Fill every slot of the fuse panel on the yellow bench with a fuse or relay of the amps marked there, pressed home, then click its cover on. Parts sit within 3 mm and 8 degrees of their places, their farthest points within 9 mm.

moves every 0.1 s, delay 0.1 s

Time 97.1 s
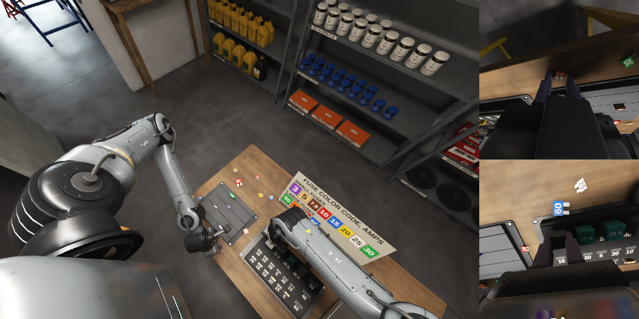C561 R534713272500600499570499428026e566600222 L479726272519598506470500595030e438621337

hold
hold
hold
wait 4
L501501499
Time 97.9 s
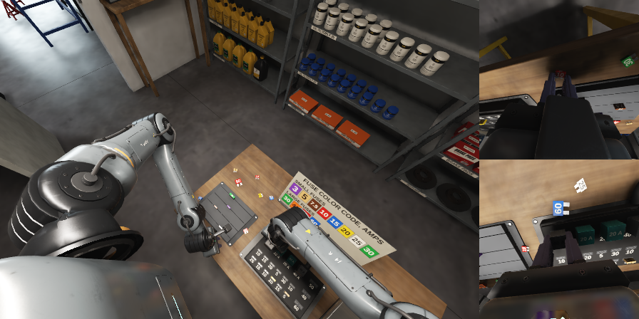C561 R534713272500600499570500428026e566600222 L479726272519598506470500595018e438621337

hold
hold
hold
R500501500500500500510 L500487500
L502474501499498500500
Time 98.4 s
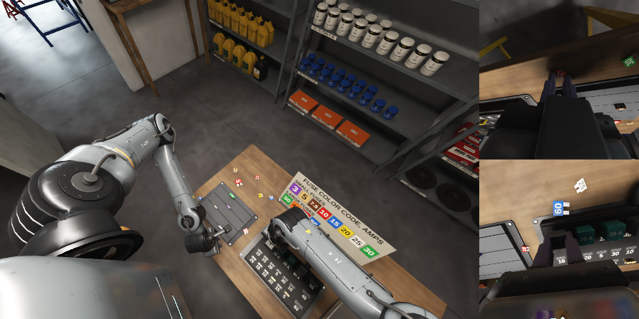C561 R534713272500600499570500428026e566600222 L479725272519598506470500595018e438620338

L507473502491484497500
L512477503483469494500
L517482505478462494500
L521486506476460496500
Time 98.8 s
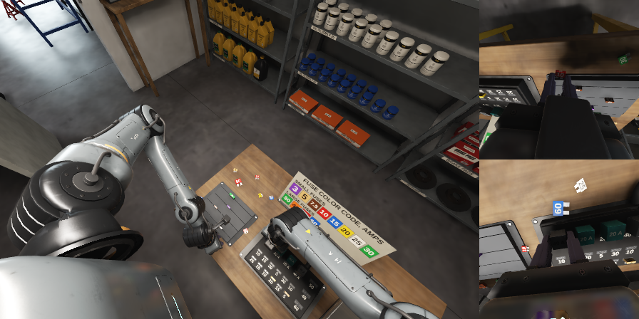C561 R534713272500600499570500428036e566601222 L483714273524597496442518579018e427613341

L523488506475461498500e488485505
R500498500 L522490506473461500500e491486505
R500488501501500500500 L522490507472462502500e492488504
R498478501502500501500 L523489508472463504500
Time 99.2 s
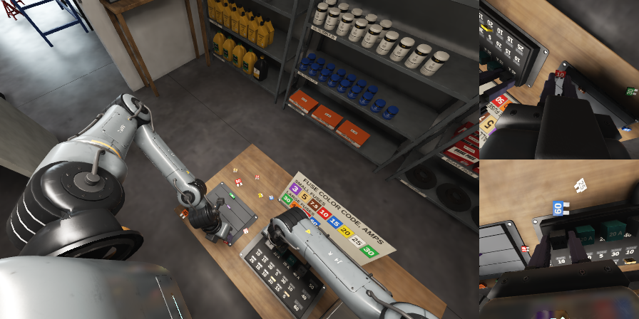C561 R534712272500600500570500428036e567599222 L493709276535591476411540521018e423607343

R494478501506500506500 L524489507471464506500
R489483502511500511500 L522489507469465507500
R486487503513500513500 L520489506470469508500
R482488504514500514479 L518491506473473509500
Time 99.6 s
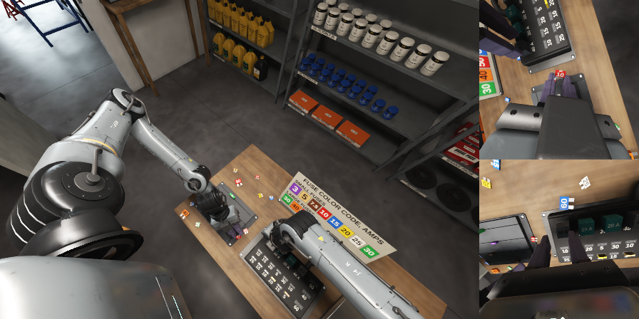C561 R530703273489599512569516429036e577597212 L503704279545579458414525456018e421605343

R481490503514500514500 L514493505479480508500
R481490503514500514500 L509495503486487506500
R481490503514500514500 L504498502493494503500
R481490503514500514500
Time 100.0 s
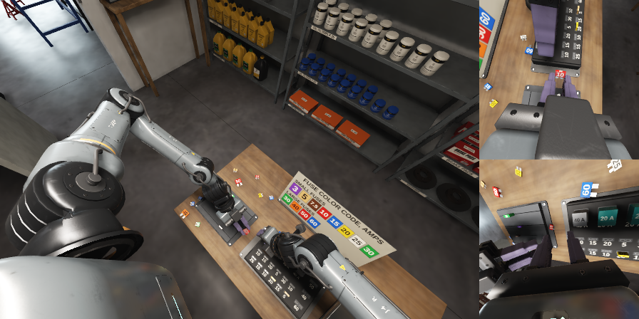C561 R522698275469590532563544436018e583601197 L508701281549571450428501431018e421605343

R482491502513500513500e505514472
R484492502512500512500e503512476 L500500499500500500500
R488493502510500509500
R492496501506500506500 L500500500
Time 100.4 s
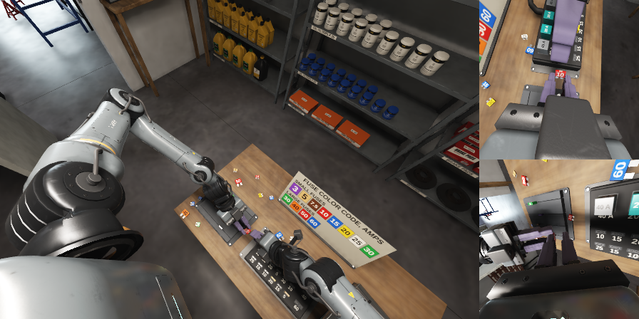C561 R514694276454575548552566446015e585607187 L508701281549571449428500430018e421605343

R496498500503500503500
R499499500
hold
hold
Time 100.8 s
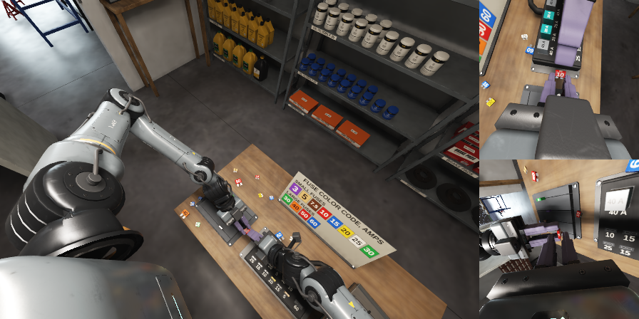C561 R513693276451571551550571449015e585608185 L508701281549571449428500430018e421605343

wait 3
R497504503
R495508505
R494508506
R495507505
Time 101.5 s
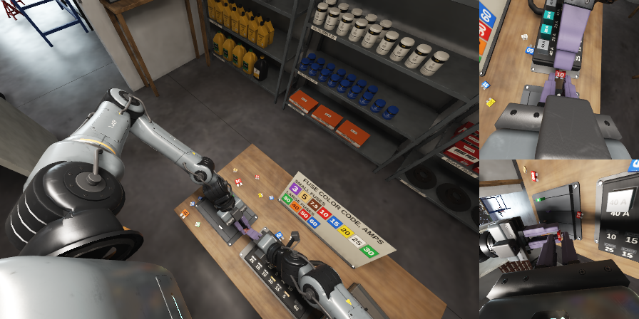C561 R512696277451571551550571449015e583610188 L508701281549571449428500430018e421605343

R496506503
R498504502
R499502501
hold
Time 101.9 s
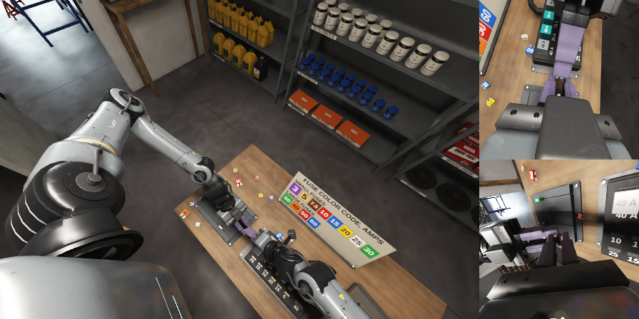C561 R510698279451571551550571449015e582611189 L508701281549571449428500430018e421605343

hold
R500500500500500500484
hold
hold
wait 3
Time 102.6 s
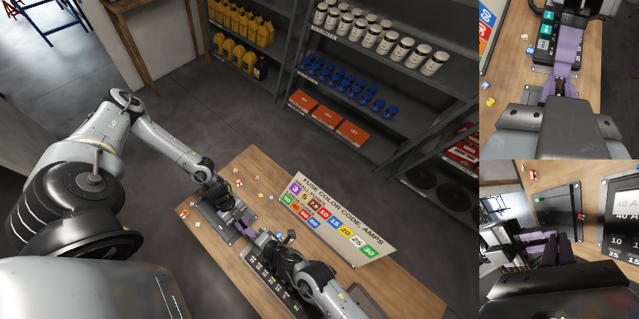C561 R510698279451571551550570449004e582612189 L508701281549571449428500430018e421605343

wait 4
L500500500500500500513
hold
hold
hold
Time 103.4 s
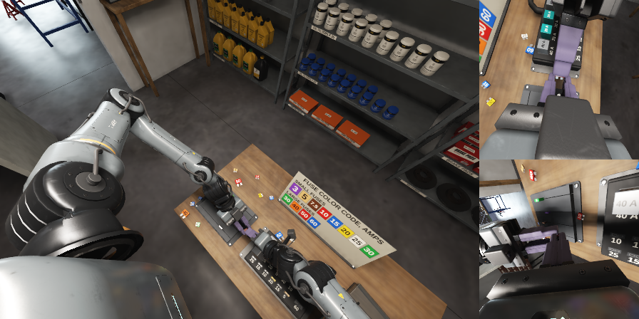C561 R510698279451571550550570449003e582611189 L508701281549571450428500430019e421605343

hold
hold
R505500495497502501500 L496500504500501499500
R513501486493506501500 L489499512502502498500
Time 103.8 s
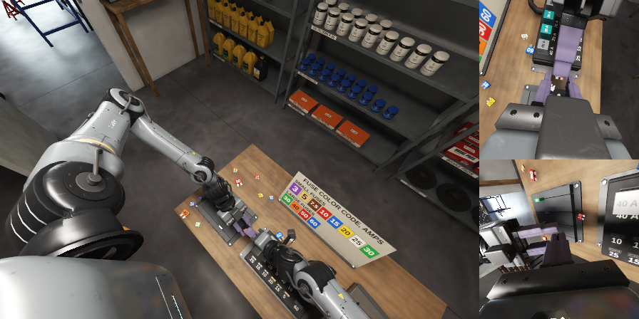C561 R511698278451572550549570447003e582611188 L508701281549571449428500431031e420604343

R521503477486513502500 L488500513509510495500
R528505469477523503500 L494504507519522491500
R533505464471531503500e509488488 L501507502525531488500
R534506463471534502500e508488492 L503508499526534487500
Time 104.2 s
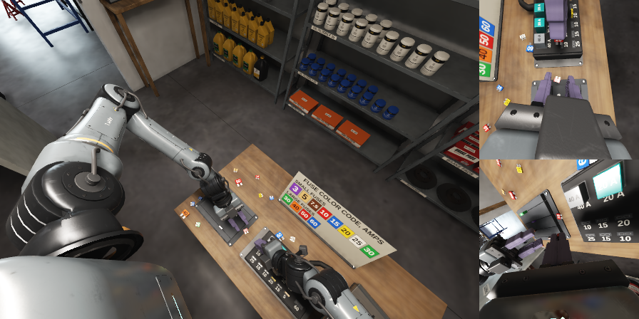C561 R522700265463584539523550416003e586608181 L505702285544577454413525458031e420602344

R534506463473535500500 L503508499526535487500e517504503
R534506462474537497500 L502507499525536489500e519503503
R534505463476538495500 L503506499524537490500e519503503
R534505463478539493500 L503506499523538491500
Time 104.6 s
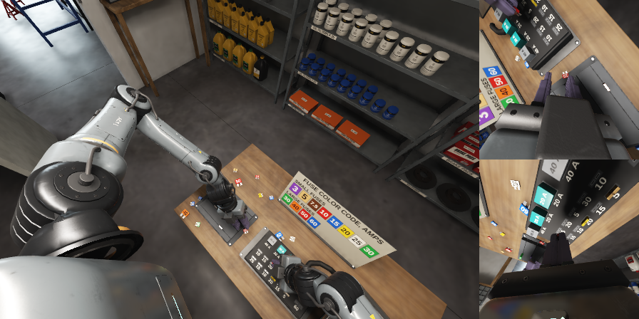C561 R537702249482596520472514405003e588604178 L506705285536586463414545522031e428604345

R532507464481537492500 L502506498521539492500
R528512468484534491500 L502506499520540493500
R520517477489525492500 L502506499520540494500
R509519490495512496500 L503505499519541495500
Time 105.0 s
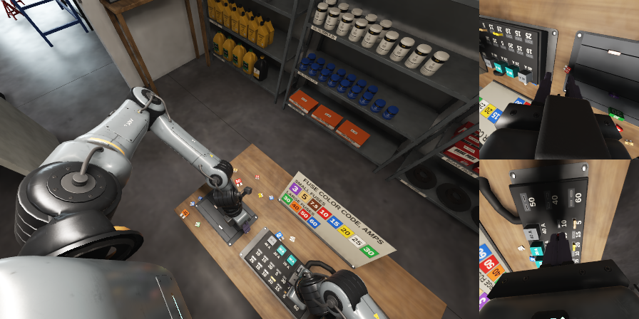C561 R549707235499600501430500428003e587607178 L507708284526593473451537579031e438607345

R502515497 L502506499517542497500e532502500
R500507500 L503506499516542498500e535501499
L503506499515542499500e535501497
L502506499514542500500e535501495
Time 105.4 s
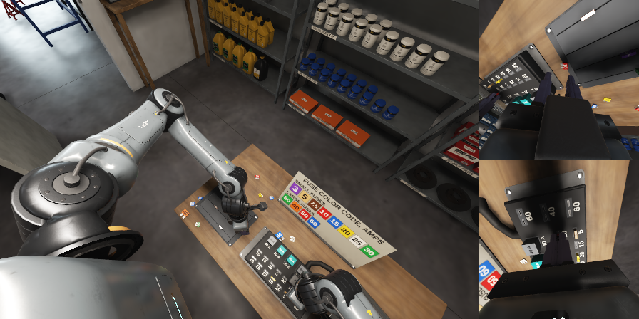C561 R550711234500600500428500430003e586608179 L508711284515597484512515598031e452607345

L502505500513543501500e536499494
L502505500511544503500
L502506499510542504500
L501506499508539504500
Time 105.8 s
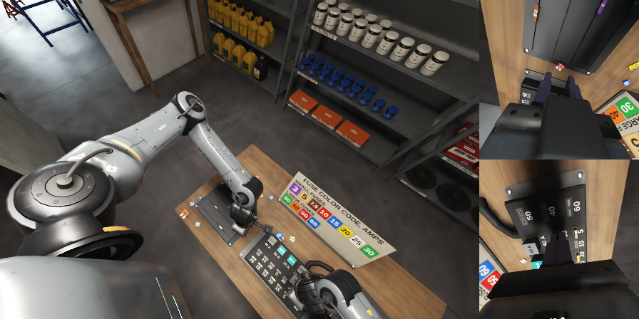C561 R550711235500600500428500430003e586609179 L509713283505600495571500571031e468607341

L500507500506531504500
L500509500504518503500
L500508499501508501500
L500504500500502500500
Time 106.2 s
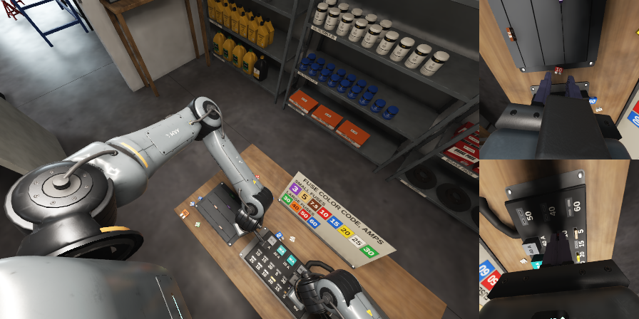C561 R550711234500600500428500430003e586609179 L509717283500600500590500545031e476608338

hold
hold
L500500499
hold
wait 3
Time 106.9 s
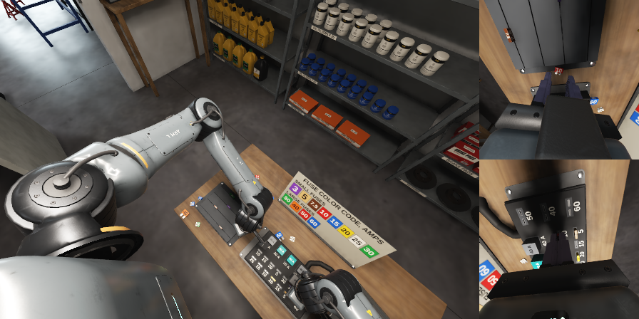C561 R550711235500600500428500430003e586609179 L509717283500600500589500545031e476608338

hold
R500502500 L500504498500501500500
R500505500 L501509496
R500506499 L502513495500501500500
R500505499 L502514495500502500500
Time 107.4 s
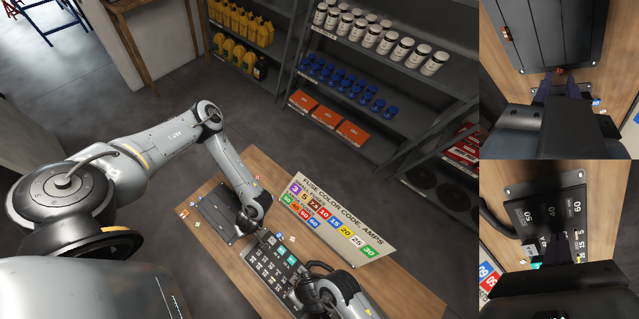C561 R550712235500600500428500430003e586609179 L510720282500600500590500544031e477610336

R501507498 L501512497
R501510497 L500509499
R502512497 L500507500
R502514496 L500505500
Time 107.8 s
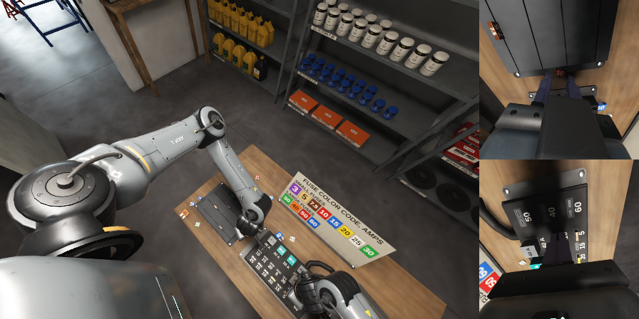C561 R550713235499600500429500430003e585610178 L510725281500600500590500543031e478613334

R501514497
R501514497 L499501500
R500514498
R499511500
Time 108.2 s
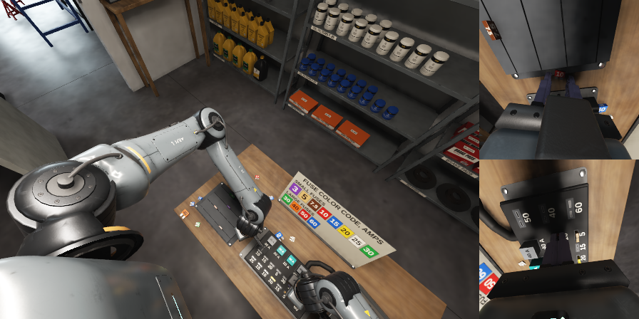C561 R550714235499600500429500430003e585610179 L510726281500600500590500543031e478613334

R498511500
hold
R499507500
R500503500e501498501 L499500500500500500478
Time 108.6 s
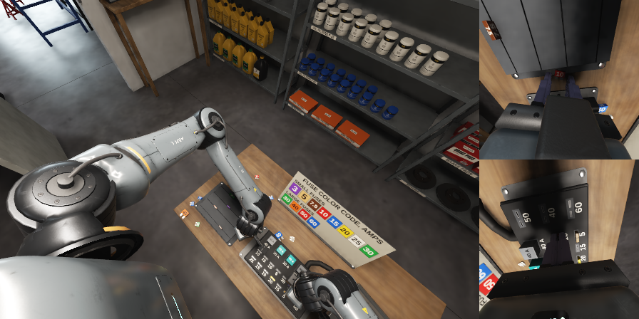C561 R550714235500600500429500430003e585611179 L510726281500600500590500543031e478613334

R500502500
hold
hold
hold
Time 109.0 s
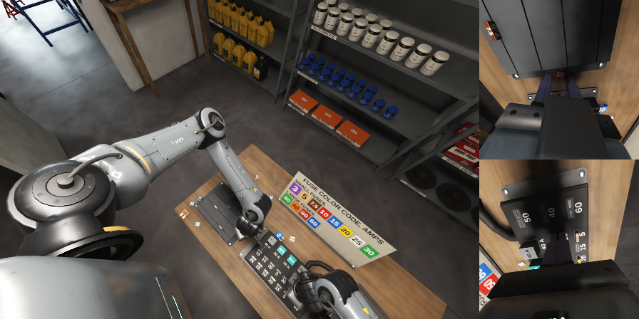C561 R550714235500600500428500430003e585609180 L510725281500600500591500543024e478613334

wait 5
R500500500
hold
hold
hold
R500501500500500500510 L500486500
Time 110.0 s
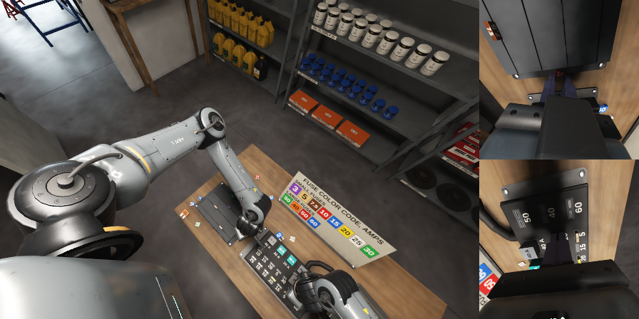C561 R550714235500600500428500430003e585609180 L510725281500600500591500543018e478613334

L500473500499497500500
L502477500497482498500
L502487498494465496500
L502492496491458495500
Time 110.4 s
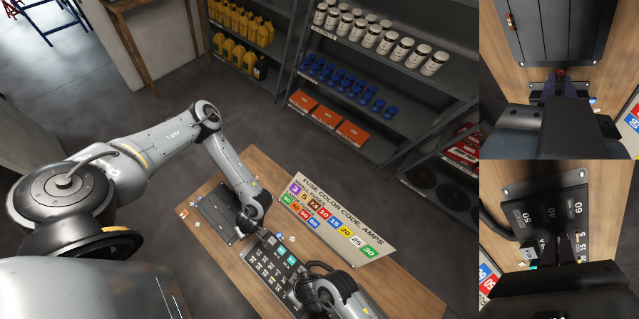C561 R550714235500600500428500430013e585610180 L511716281504600496575500566018e472610338

L502493496490456496500
L503493496488456498500
R500498500 L503493496487457499500
R499488501500499500500 L503493497486457500500
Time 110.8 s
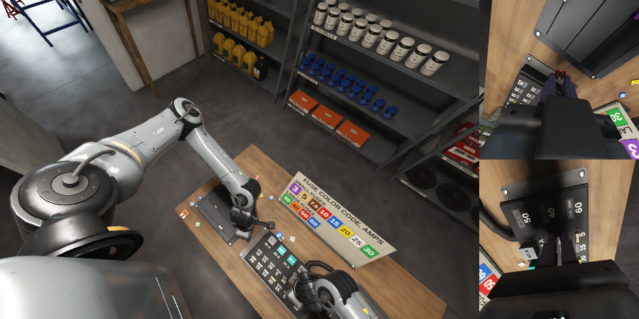C561 R550714235500600500428500430013e585609180 L512713279514598484518513598018e457612342

R497477503502496501500 L503492496485457501500e473501503
R491476511507483505500 L504493496484458502500e476500502
R483480520513469509500 L504493495483459503500
R477485526517462509500 L504493495482459505500
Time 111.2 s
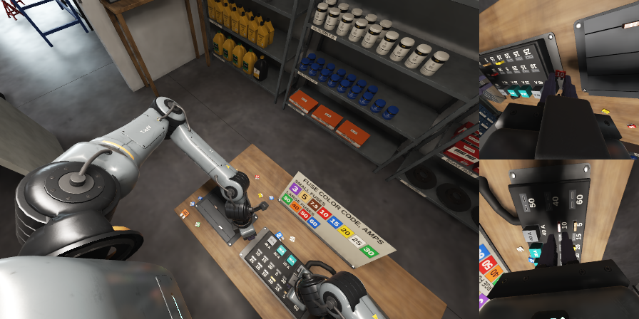C561 R546704239492599510448504414013e588604176 L513710277525593474456535583018e446612343

R475489528519461508503 L504493495481459506500
R475490529521463506500e502497493 L504493495480460507500
R476490528524464504500e501499494 L503492495478461508500
R476490528526465502500e500501495 L504492495477462509500
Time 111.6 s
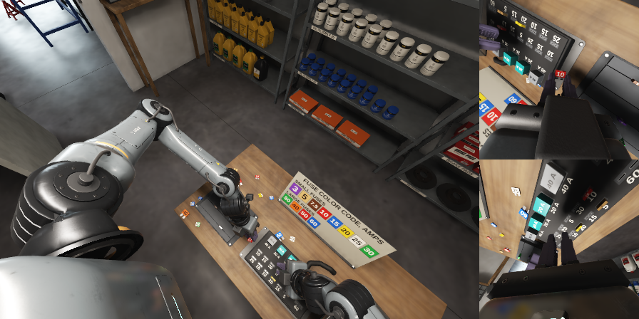C561 R535699252471591530501531405017e589603173 L515706275534587464415545528018e437613342

R476490527527466500500 L504493495477463510500
R477489526527469498500 L504493495476464511500
R479490523526474498500 L503492495474465511500
R485493518521481498500 L503492496475468512500
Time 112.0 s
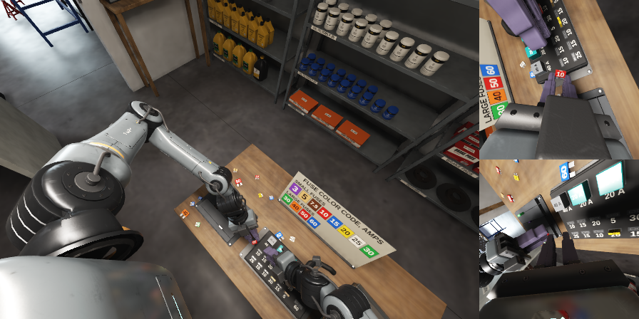C561 R525695263455576546541564435016e588605173 L517703273544578455412528463018e429614340

R490496511514488498500 L503494496477472512500
R495498505507494499500 L503495497482479509500
L501497498488486506500e497499500
L500499499494493503500
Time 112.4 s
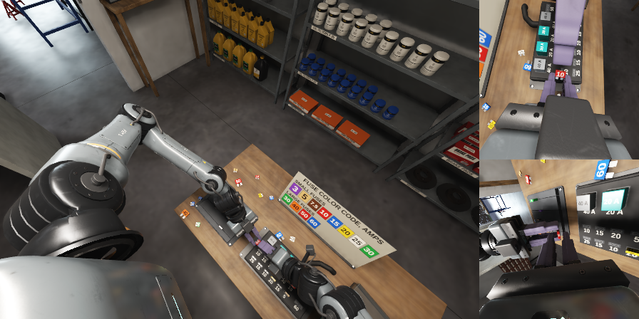C561 R522694266450571550549571449016e588607174 L517701271549571450427501431018e426614340

hold
hold
L500500500
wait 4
R498503503
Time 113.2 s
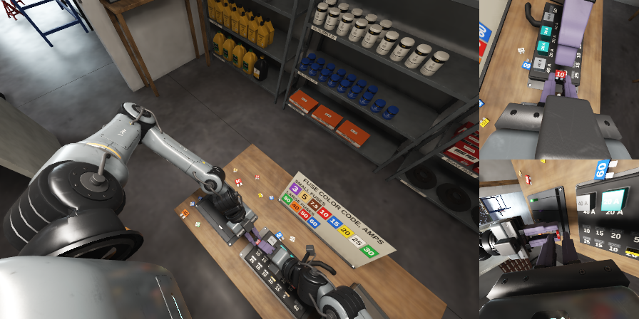C561 R522694266450571550549571449016e588607173 L518701271550571449429500430018e426614340

R495506506
R494508507
R494507506
R496505504
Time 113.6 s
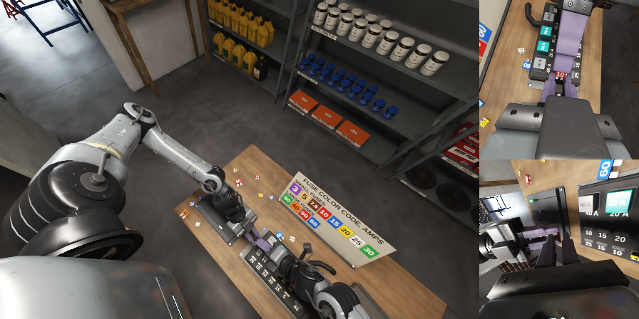C561 R520696269450571550549571449016e586609177 L518701271550571449429500430018e426614340

R498503502
hold
R500501500
R500500500500500500483
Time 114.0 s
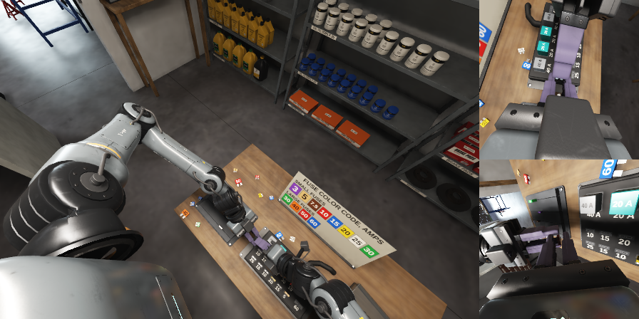C561 R519698270450571550549571449016e586610177 L518701271550571449429500430018e426614340

hold
R500500500
hold
hold
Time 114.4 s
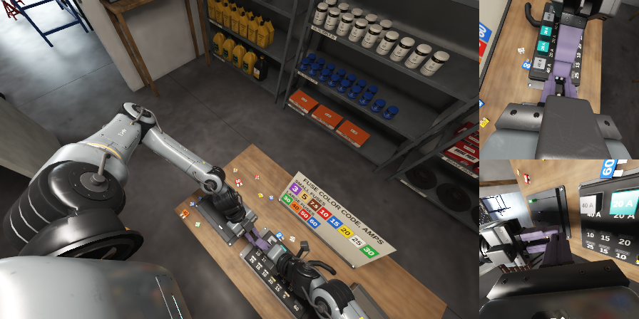C561 R519697270450571550549571449004e586610177 L518701271550571449429500430018e426614340

hold
hold
hold
L500500500500500500513
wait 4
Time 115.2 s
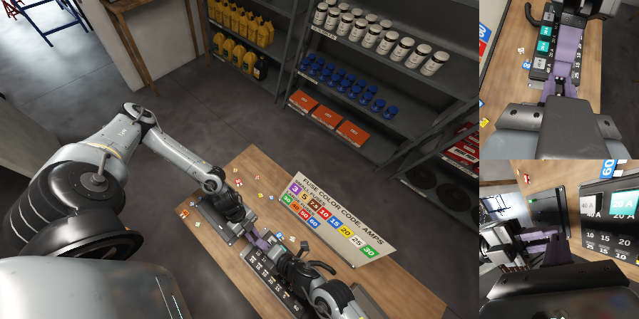C561 R519698270450571550549571449003e586610177 L518701271549571449429500430031e426614340

hold
R503500497498502500500 L496499505501501500500
R508501490494505501500 L488497515503503499500
R510503485486513502500e504493496 L488499526511510496500
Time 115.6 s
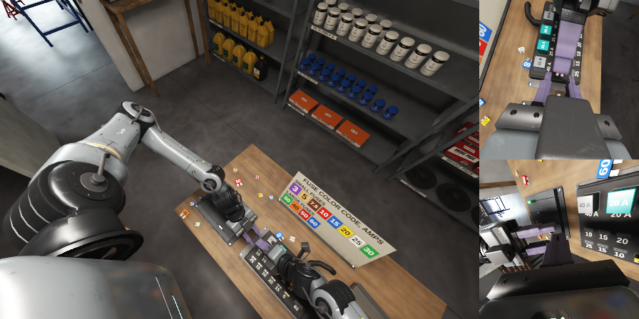C561 R521698267452573549547569444003e586609176 L515700274549571450427502432031e424612341

R507505482476523503500 L496505533523522492500
R507506481471530502500 L505510536530531490500
R506506481471534501500 L509511536531535490500
R504506481472536500500 L510512535530537492500
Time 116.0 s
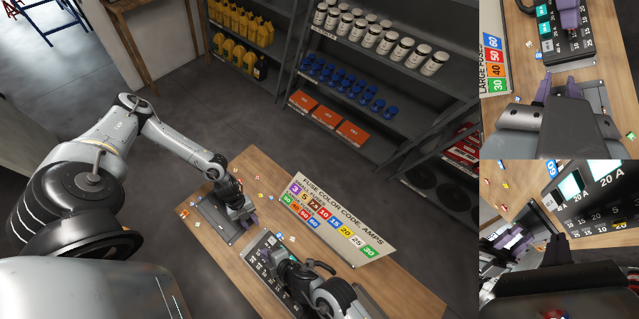C561 R524700259467588535512540409003e586608178 L516704289541583462409533475031e428608343

R504507480474537498500e493504523 L510512536529538494500
R504507481477538495500e491505527 L511511536528539496500
R504507481478539493500e487508529 L511511536527540498500
R504508483481538492500e484510529 L510511535526541500500
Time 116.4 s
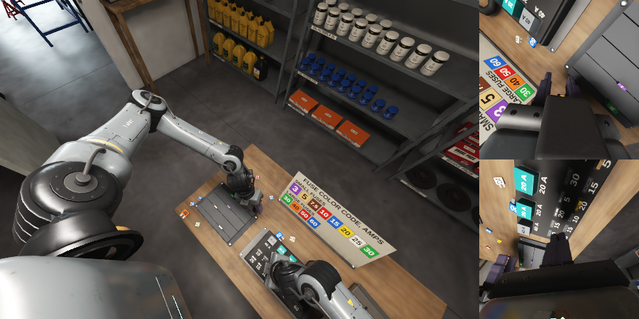C561 R526703250487598514458507410003e582611189 L521709305529593479418535545031e440607345

R504511485485534490500e483510529 L510511535524542502500
R502515489489525492500e486503527 L510511534522541504500e535495501
R501518495495512496500e492500517 L510511532519539505500
R501515499 L508511525514530505500
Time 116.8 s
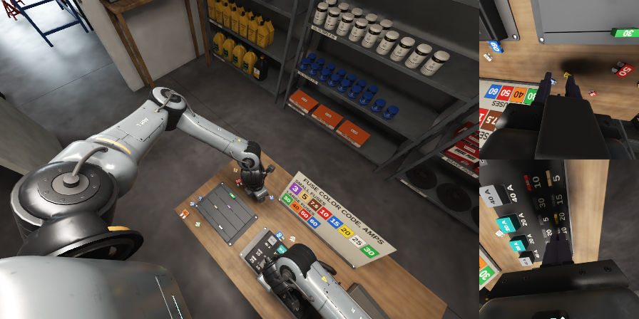C561 R527709246500600500428500430003e577613199 L525714321517599498462509592031e454605345

L504513513508517504500
L501511506504508502500
hold
L500501500
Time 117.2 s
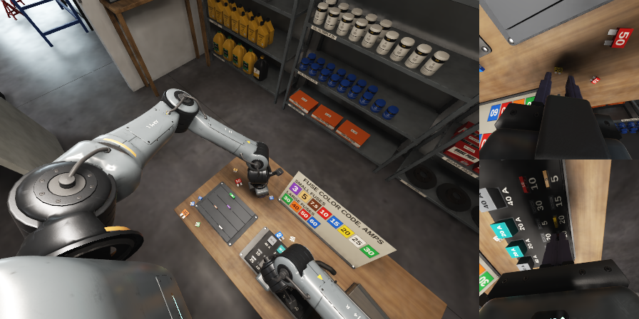C561 R527711246500600500428500430003e576614199 L526718325513599503478500598031e459606344

hold
hold
L500500500
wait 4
R500502500 L503504500
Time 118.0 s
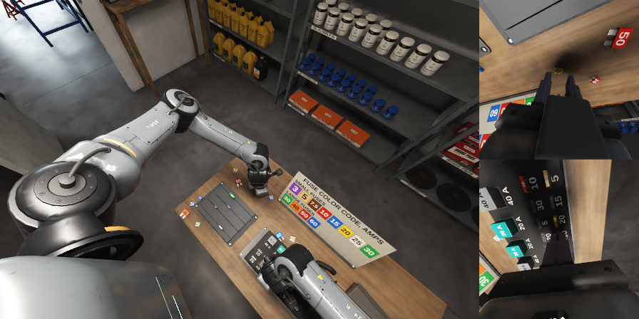C561 R527711246500600500428500430003e576614199 L526718325513599503478500598031e459606344

R500504500 L507508500500501500500
R500505500 L508511499
R500505500 L507513500500501500500
R501507499 L504512500
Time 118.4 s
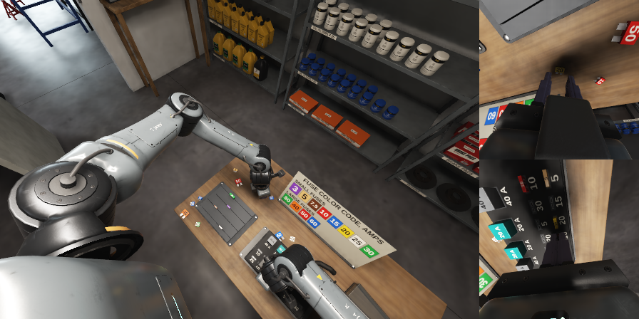C561 R527713246500600500428500430003e576614199 L529722324513599502479500598031e463609342

R502510498 L502509500
R502512497 L500507500
R503514497 L500505500
R502514497 L499503500
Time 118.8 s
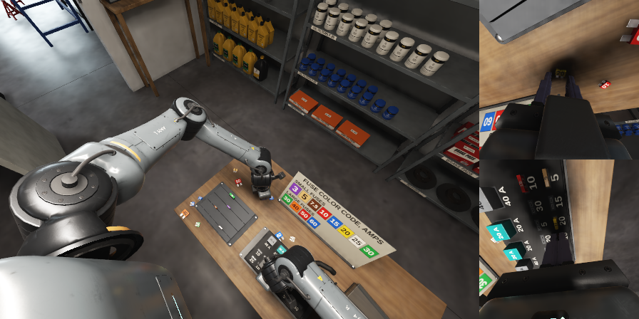C561 R527713246499600501429500430003e576615198 L530726325513599503479500598031e464611341

L499501500
R501513499
R499513500
hold
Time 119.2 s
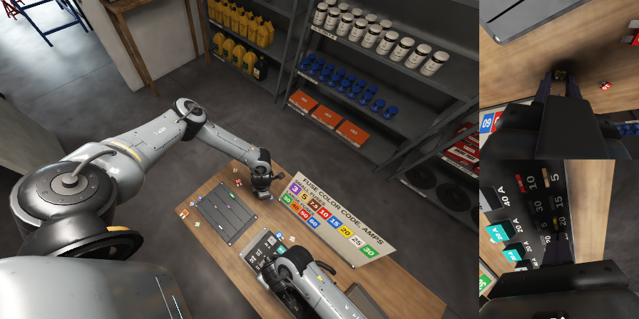C561 R527714246500600500429500430003e575615198 L530726324513599502479500598031e464611340

R499511501
R499507500
R500503500 L499499501500500500478
R500502500
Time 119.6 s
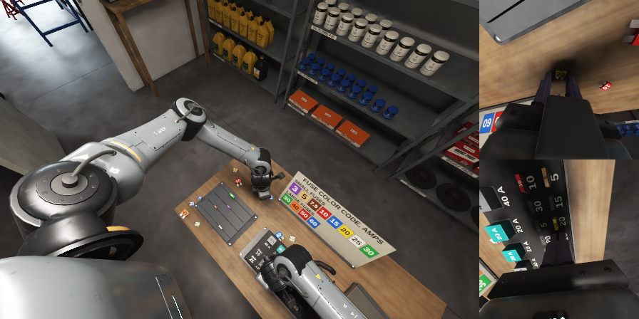C561 R527714246500600500428500430003e575615198 L530726325513599503479500598031e464611341

hold
hold
hold
hold
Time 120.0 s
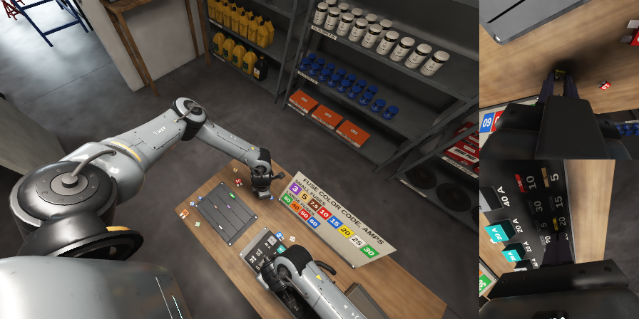C561 R527714246500600500428500430003e575615198 L530726325514599502479500598018e464611341

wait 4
R500500500
hold
hold
hold
R500501500500500500510 L500486499
L499473498499497499500
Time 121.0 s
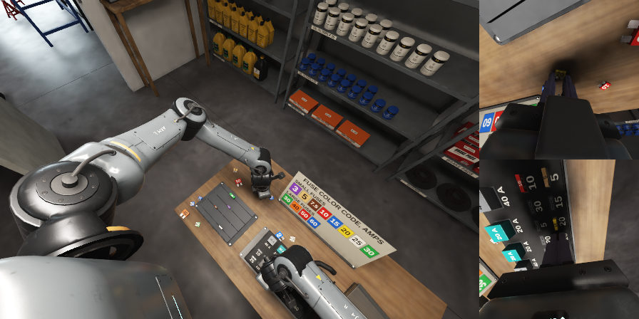C561 R527714246500600500428500430003e575615198 L530724324514599502479500598018e463610341

L498471493492482497500
L494477484484467495500
L492483478480460495500
L491487475478457496500
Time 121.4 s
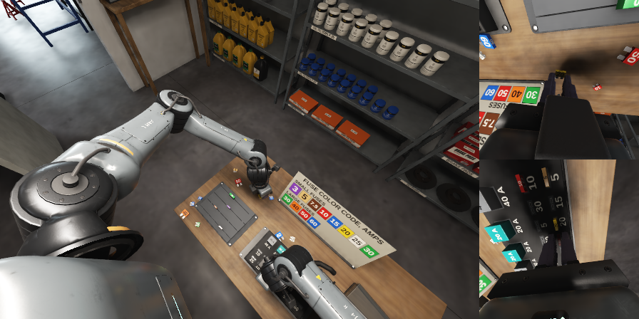C561 R527714246500600500428500430013e575616198 L527713318521597490441521578018e451608345

L490489473476458498500
R500498500 L490490474475459500500
R500488501500499500500 L490490474474459502500e471500499
R500477504501496501500 L490489474472460504500e473499498
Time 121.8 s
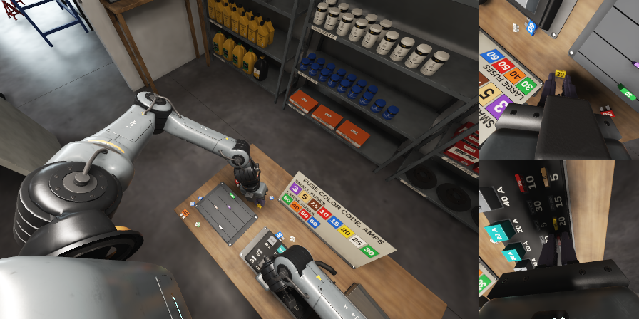C561 R527712246500600500429500430013e576614198 L523708306534590472409539516018e437609344

R498476514507483505500 L490489474470462506500e474499497
R496480525513469509500 L490489474470464507500
R495485531517462510500 L491490475471467509500
R494488535519461508503 L491490478472471509500
